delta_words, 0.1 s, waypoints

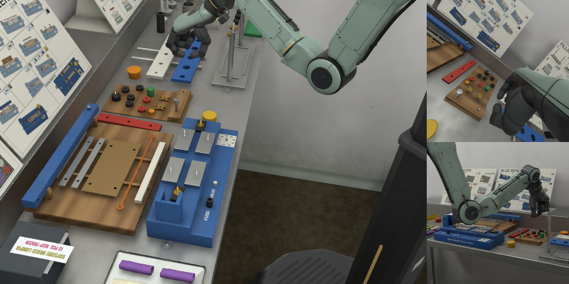R -44 709 1217, 1 100 0, -98 1 19, 4, tips 23 39 128, 24 73 130, 8 52 90, -13 48 80. Base. Camera 855, 3 65 76, 100 -4 0

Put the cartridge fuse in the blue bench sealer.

R left 7 down 60 away 2 ccw 1 tipleft 1 open 1t500499500i500501500m500500500r500500500 B500500500
